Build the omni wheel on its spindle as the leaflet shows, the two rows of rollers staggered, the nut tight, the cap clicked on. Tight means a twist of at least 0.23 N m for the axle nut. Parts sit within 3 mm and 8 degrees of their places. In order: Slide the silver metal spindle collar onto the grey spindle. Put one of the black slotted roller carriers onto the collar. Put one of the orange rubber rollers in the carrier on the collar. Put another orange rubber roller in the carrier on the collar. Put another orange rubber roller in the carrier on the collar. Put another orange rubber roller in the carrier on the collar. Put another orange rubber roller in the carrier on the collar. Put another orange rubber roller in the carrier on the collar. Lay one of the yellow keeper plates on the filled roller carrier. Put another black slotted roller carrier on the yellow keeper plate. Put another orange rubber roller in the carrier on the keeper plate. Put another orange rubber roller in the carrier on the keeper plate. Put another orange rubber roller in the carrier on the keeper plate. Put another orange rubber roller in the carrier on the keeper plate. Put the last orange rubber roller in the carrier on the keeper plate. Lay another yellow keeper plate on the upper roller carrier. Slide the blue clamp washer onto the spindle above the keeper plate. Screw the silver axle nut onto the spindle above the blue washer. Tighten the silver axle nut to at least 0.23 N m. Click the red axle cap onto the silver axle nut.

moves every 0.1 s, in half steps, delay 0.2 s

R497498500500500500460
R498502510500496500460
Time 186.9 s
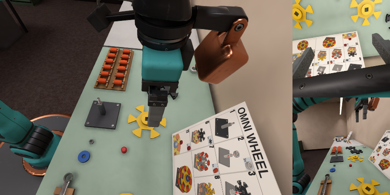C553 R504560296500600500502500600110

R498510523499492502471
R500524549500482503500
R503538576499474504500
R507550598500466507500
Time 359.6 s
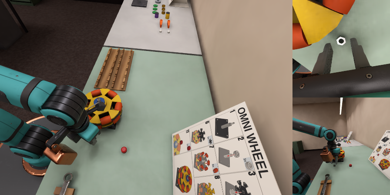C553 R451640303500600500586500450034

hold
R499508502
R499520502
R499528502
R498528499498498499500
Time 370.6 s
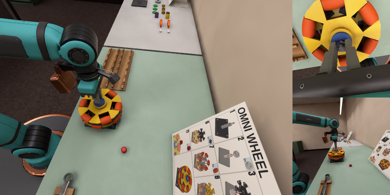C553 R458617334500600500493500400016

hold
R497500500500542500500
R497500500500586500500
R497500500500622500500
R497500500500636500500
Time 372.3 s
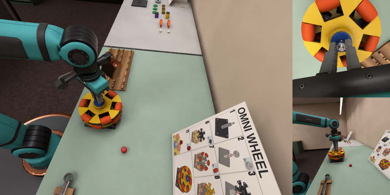C553 R458618334500600500430500572016

R497500500500640500500
R497500500498640499500
R497500500498640499500
R497500500500640500500
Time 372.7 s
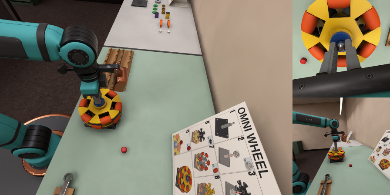C553 R458618334500600500501500600016

R497500500500640500500
R497500500500640500500
R497500500500640500500
R497500500500640500500
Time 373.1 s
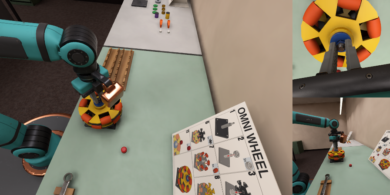C553 R458618334500600500564500577016

R497500500500640500500
R497500500500640500500
R497500500500640500500
R497500500500640500500
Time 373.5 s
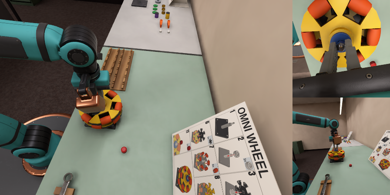C553 R458618335501600500600499500016

R497500500500640500500
R497500500502634501500
R497500500502598501500
hold
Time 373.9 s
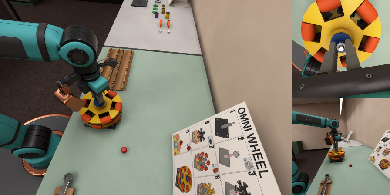C553 R458618335501600500571499430016

hold
hold
R497500500500502500500
hold
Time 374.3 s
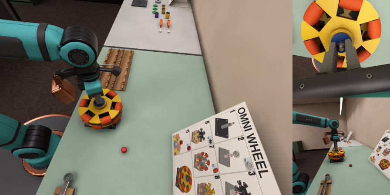C553 R458618334500600500536500407016

hold
hold
R497500500500498500515
R497500500500498500511
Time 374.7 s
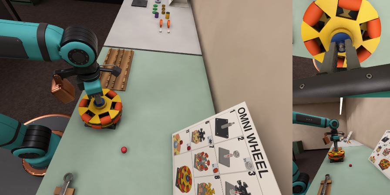C553 R458618334500600500535500406016

hold
hold
R498496499500476500500
R498496499500434500500
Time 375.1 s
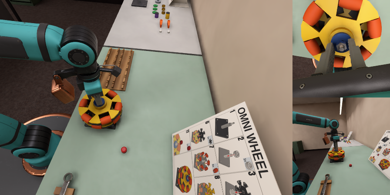C553 R458618335500600500536500407027

R497496500500394500500
R497496500500368500500
R497496500500358500500
R498498499500356500500
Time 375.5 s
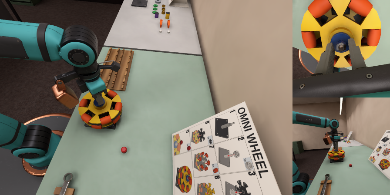C553 R458618334500600500567500426027

R498498499500356500500
R497498500500356500500
R497498500500356500500
R497498500500354500500
